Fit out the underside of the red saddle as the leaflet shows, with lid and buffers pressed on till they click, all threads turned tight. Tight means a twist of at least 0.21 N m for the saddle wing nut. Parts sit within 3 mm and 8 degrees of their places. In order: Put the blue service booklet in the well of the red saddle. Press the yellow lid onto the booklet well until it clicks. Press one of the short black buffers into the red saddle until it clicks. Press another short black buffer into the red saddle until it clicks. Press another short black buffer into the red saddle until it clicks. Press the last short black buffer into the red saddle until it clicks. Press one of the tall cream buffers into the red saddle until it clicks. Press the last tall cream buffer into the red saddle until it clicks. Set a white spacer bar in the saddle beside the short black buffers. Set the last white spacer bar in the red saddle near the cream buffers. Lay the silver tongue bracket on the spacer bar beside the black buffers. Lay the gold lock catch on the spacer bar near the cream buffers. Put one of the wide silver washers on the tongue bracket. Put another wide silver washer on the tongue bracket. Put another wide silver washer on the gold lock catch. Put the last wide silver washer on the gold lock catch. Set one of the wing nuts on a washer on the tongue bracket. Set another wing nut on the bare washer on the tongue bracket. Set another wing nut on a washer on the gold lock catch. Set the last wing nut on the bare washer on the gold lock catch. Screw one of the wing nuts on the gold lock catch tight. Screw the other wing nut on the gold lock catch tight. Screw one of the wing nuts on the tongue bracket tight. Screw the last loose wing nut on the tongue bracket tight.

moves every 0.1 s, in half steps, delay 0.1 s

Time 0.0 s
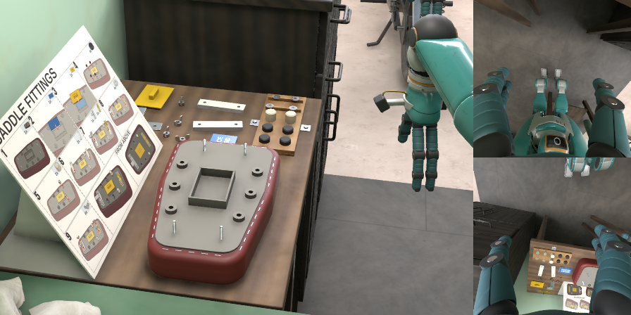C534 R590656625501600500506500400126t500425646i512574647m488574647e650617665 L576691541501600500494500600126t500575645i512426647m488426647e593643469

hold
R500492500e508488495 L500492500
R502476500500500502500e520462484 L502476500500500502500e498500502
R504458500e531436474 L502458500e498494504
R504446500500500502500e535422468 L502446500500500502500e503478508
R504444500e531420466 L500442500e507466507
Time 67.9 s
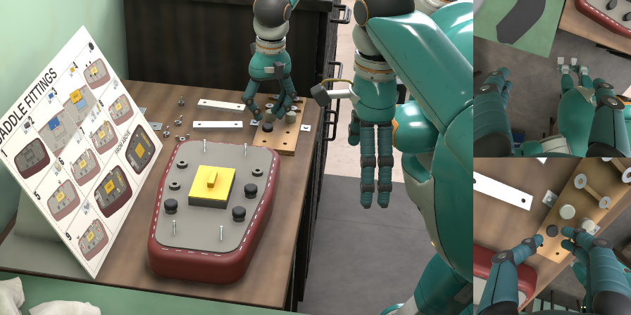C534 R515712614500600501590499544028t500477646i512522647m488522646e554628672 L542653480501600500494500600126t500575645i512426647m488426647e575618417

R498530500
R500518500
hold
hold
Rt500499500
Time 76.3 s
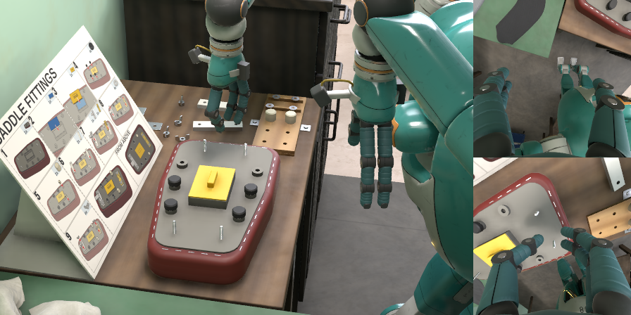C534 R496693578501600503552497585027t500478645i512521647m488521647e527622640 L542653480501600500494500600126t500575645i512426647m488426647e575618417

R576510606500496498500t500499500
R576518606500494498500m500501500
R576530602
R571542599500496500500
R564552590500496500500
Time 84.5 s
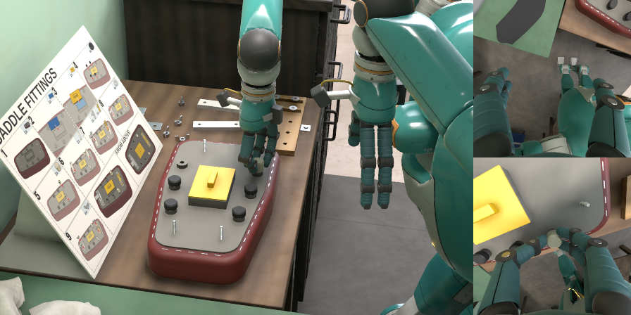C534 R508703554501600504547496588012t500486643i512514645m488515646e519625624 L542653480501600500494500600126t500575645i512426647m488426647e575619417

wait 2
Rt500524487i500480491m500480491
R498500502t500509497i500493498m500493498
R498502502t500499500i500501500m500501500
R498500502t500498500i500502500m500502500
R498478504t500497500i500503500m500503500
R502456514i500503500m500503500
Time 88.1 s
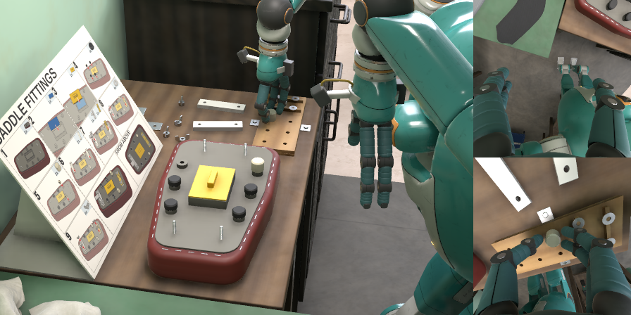C534 R517717624500600501547499589028t500477645i512522647m488522646e562630677 L542653480501600500494500600126t500575645i512426647m488426647e575618417

Rt500503500i500495499m500497500
Rt500504500i500494499m500496500
Ri500494500
Rt500504500m500496500
Rt500503499i500498499m500498499
Rt500509497i500493497m500494498
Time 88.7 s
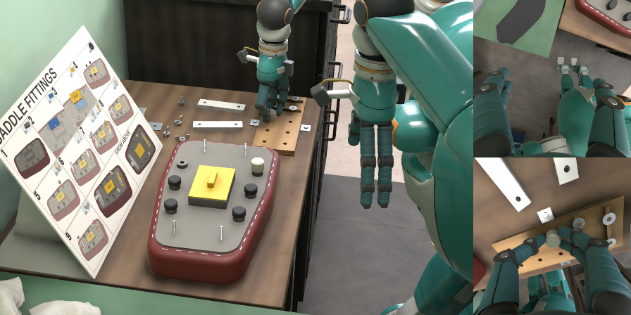C534 R517717624500600501547499588019t500481645i512517647m488518646e562630677 L542653480501600500494500600126t500575645i512426647m488426647e575618417

Rt500514494i500489495m500490496
Rt500515494i500489496m500489496
hold
Rt500513495
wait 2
R500490500
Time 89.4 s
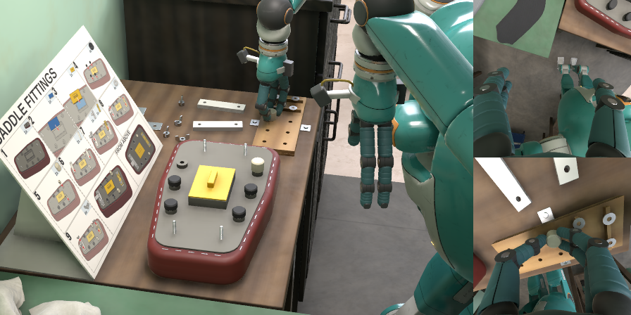C534 R517717624500600501547499588015t500484644i512515646m488516645e562630677 L542653480501600500494500600126t500575645i512426647m488426647e575618417

R500478498
R493466489
R481454474
R464442452e457482473
R452432433e437478459
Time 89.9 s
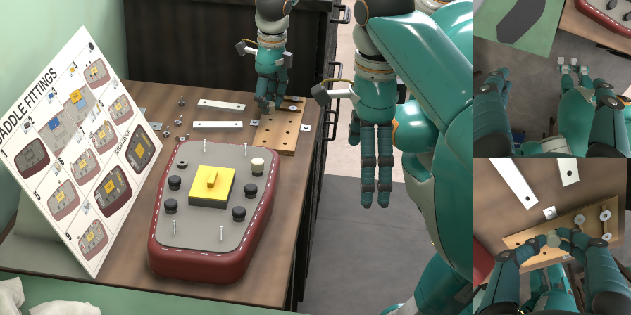C534 R516710622500600501547499588015t500484644i512515646m488516645e562629676 L542653480501600500494500600126t500575645i512426647m488426647e575618417

R445428420e428478450
R442432416e425478440
R438442410e421476426
R433452407e423480420
R431470403e424490410
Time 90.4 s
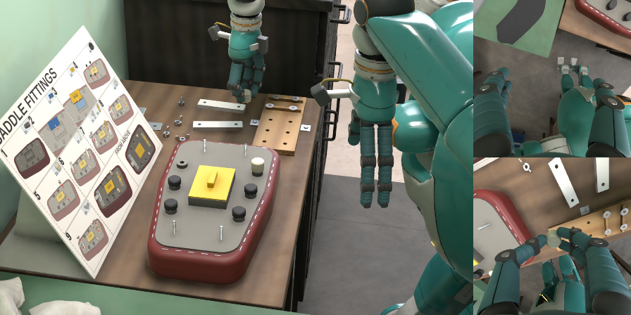C534 R501692601500600502547498588015t500484644i512515646m488516645e543622661 L542653480501600500494500600126t500575645i512426647m488426647e575618417

R429484399e429498407
R431504399498500500500e433506399
R431524403
R436538412
R446542426
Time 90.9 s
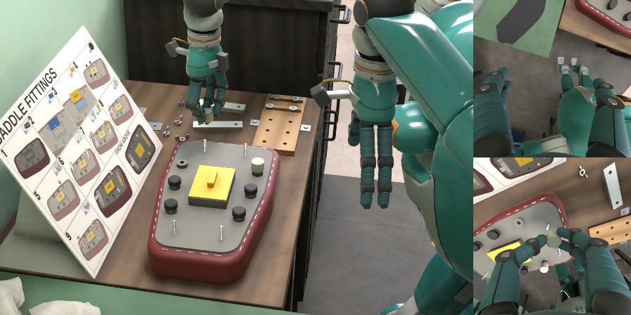C534 R482691574501600501547498588015t500484644i512515646m488516645e524623635 L542653480501600500494500600126t500575645i512426647m488426647e575619417

R462540446
R474530465
R486516483
hold
hold
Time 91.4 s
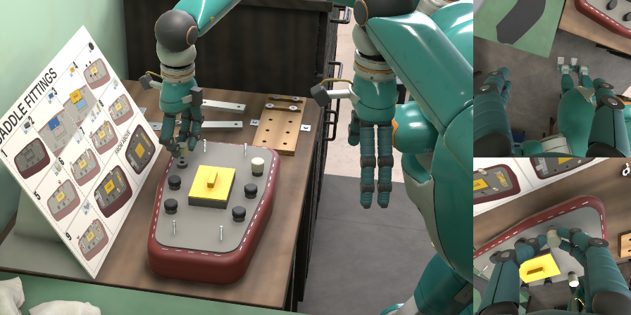C534 R472699561501600501547499588015t500484644i512515646m488516645e517630619 L542653480501600500494500600126t500575645i512426647m488426647e575619417

hold
hold
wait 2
R500508500502500498500
R500516498504500496500
R500522498504500496500
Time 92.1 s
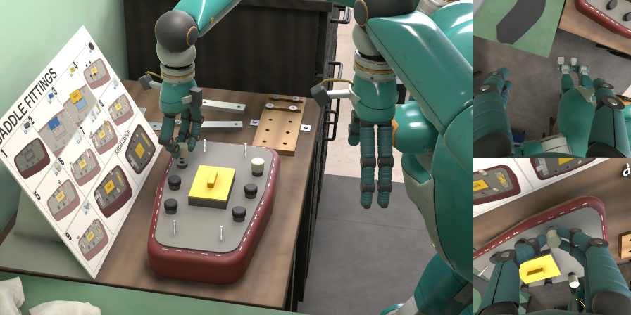C534 R472700561501600501547498588015t500484644i512515646m488516645e517630619 L542653480501600500494500600126t500575645i512426647m488426647e575619417

R500518500
R500512500
R500504500
hold
hold
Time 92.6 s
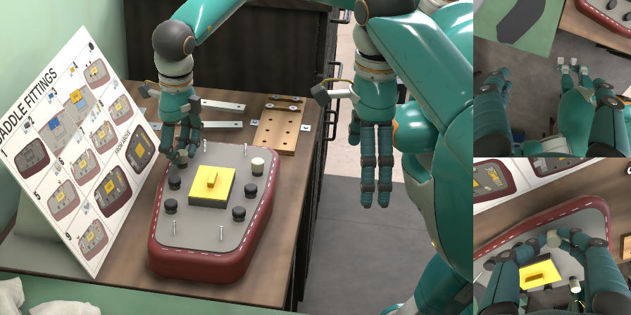C534 R472703560503600503547496588015t500484644i512515646m488516645e516632618 L542653480501600500494500600126t500575645i512426647m488426647e575619417

hold
Rt500521490i500483494m500482493
Rt500530482i500476489m500474488
R500506500t500530482i500476489
R500512502t500531482i500476489m500474488
R500518502t500530482
R500524502
R500528502
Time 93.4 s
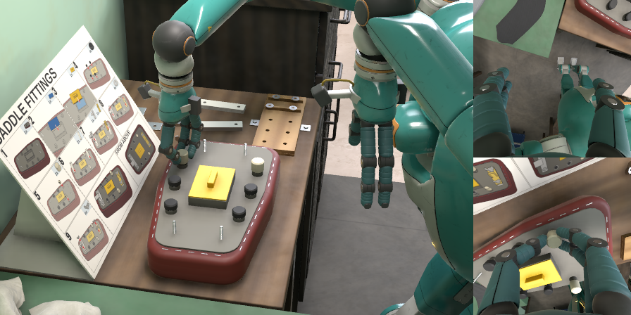C534 R472703560502600503547497588013t500486643i512514645m488516645e516632618 L543653480501600500494500600126t500575645i512426647m488426647e575619417

R500530502i500475488m500475489
R500524502
R500512502
R500504502
R500500502
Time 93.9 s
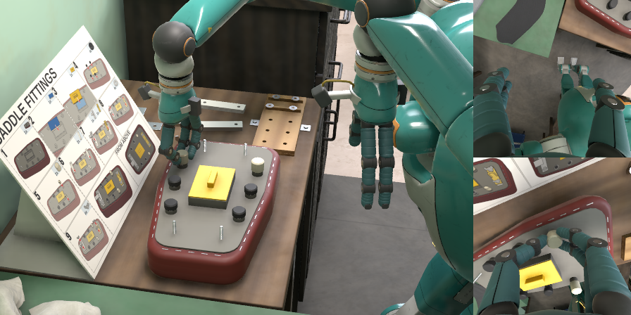C534 R472704560502600503547496588012t500486643i512514645m488516645e516632617 L543653480501600500494500600126t500575645i512426647m488426647e575619417

R500500502
R500500502
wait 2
Rt500523488i500481492m500480492
R500502502t500508497i500493498m500493498
Rt500499500i500501500m500501500
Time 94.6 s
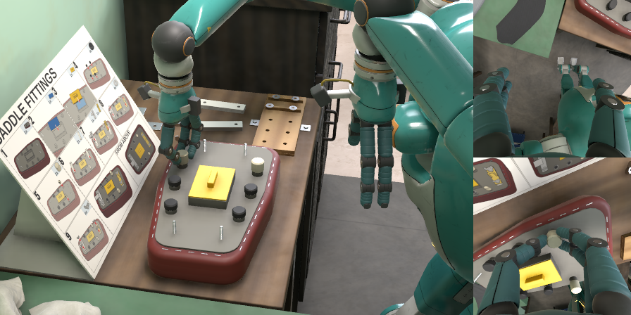C534 R472703560503600503547496588013t500486643i512514645m488516645e516632618 L542653480501600500494500600126t500575645i512426647m488426647e575619417

R500500502t500498500i500502500m500502500
R503478506t500498500i500503500m500504500
R504452516500498500500t500497499i500504500m500504500
R513444549500490500500t500492500i500510500m500508500
R526458586500484500500t500492501i500509501m500507501e531468581
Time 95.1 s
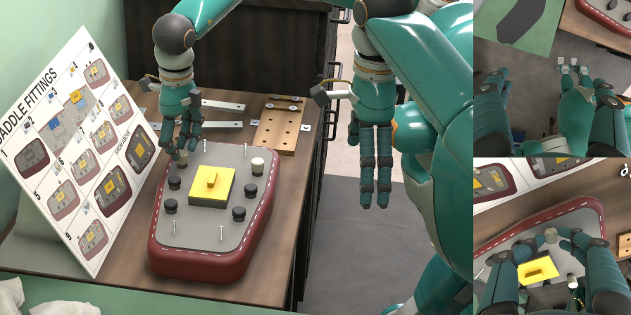C534 R473698562503600503546496589021t500481644i512517646m488519646e517630619 L542653480501600500494500600126t500575645i512426647m488426647e575619417

R528476610498478500500m500506501e541476600
R531496617498474500500t500497501i500504501
R531520615500470500500i500502500
R530538611500468500500
R528552608500470500500
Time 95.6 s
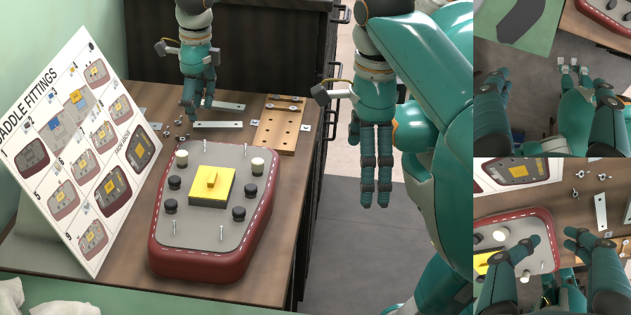C534 R480694590501600503526497596037t500473645i512526647m488526646e528626645 L542653480501600500494500600126t500575645i512426647m488426647e575618417

R527562602500472500500
R524566592500474500500
R521562580500480500500e541516546
R515548561500488500500e532506531
R511532541500492500500e520508520
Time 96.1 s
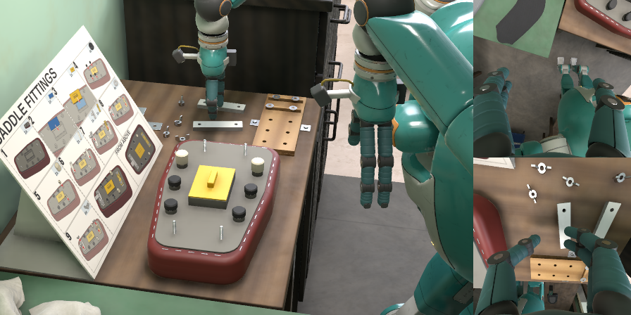C534 R487708614501600502503498600037t500473645i512527647m488526646e541632663 L542653480501600500494500600126t500575645i512426647m488426647e575618417

R504518520e509504509
R501506506e505504506
Re502500502
R502502500500500500500
hold
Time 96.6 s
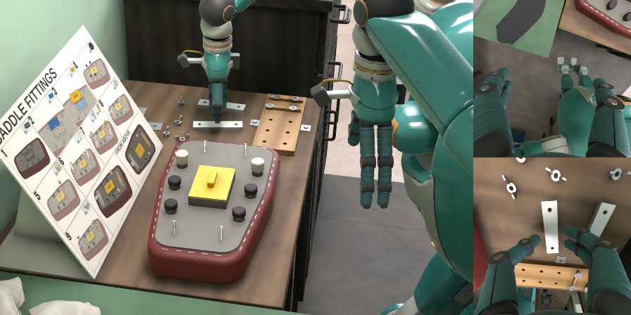C534 R489714621501600502498498600037t500473645i512527646m488526646e544633666 L542653480501600500494500600126t500575645i512426647m488426647e575619417

hold
hold
hold
R500516498
R500534496
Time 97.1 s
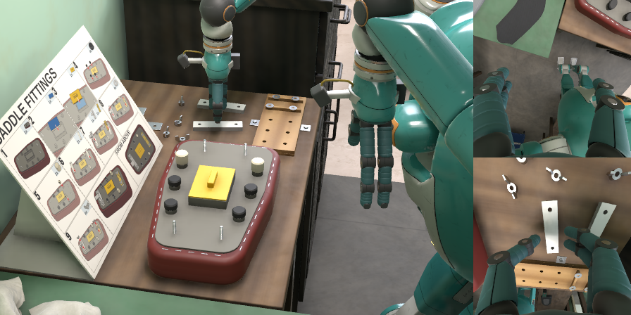C534 R489714621500600502498498600037t500473645i512527646m488526646e544633666 L542653480501600500494500600126t500575645i512426647m488426647e575618417

R500538498
R498530500
R500518500
hold
hold
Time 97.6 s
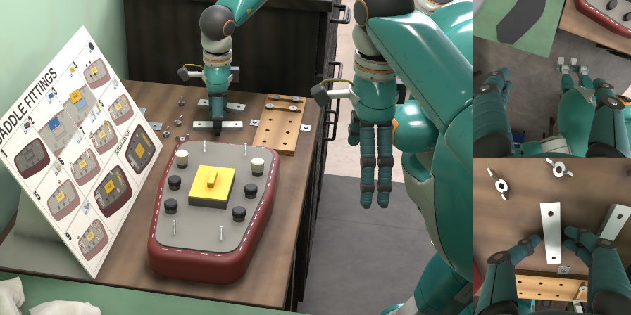C534 R489722621501600502498498600037t500473645i512527646m488526646e542636665 L542653480501600500494500600126t500575645i512426647m488426647e575618417

Rt500499500
Rt500503500i500496500m500496500
Rt500504500i500495500m500495500
hold
Rt500504500i500495500m500495500
Rt500504500i500495500m500495500
Rt500504500
